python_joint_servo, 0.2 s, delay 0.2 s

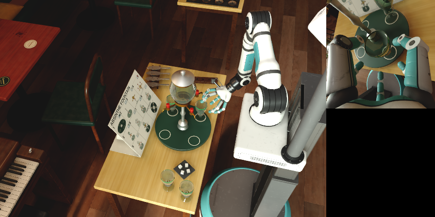R joints 71 60 119 78 48 1, 342 -257 130, 64 38 -67, -57 -35 -74, 104, tips 0 -65 147, 54 -17 147, 34 46 147, -34 46 147, -55 -18 147. Torso joints 853. Base. Camera 204 952 1609, 21 -59 -78, -96 -27 -5
arm.servo_j([1.239, 1.047, 2.078, 1.356, 0.840, 0.009])
arm.gripper.move(0.104)
arm.move_thumb(0.000, -0.065, 0.147)
arm.move_index(0.054, -0.017, 0.147)
arm.move_middle(0.034, 0.046, 0.147)
arm.move_ring(-0.034, 0.046, 0.147)
arm.move_little(-0.055, -0.018, 0.147)
torso.move(0.853)
base.move(0.000, 0.000, 0.000)

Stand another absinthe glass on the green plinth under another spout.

arm.servo_j([1.278, 0.899, 2.255, 1.180, 0.784, -0.055])
arm.move_middle(0.034, 0.047, 0.146)
arm.move_ring(-0.034, 0.046, 0.146)
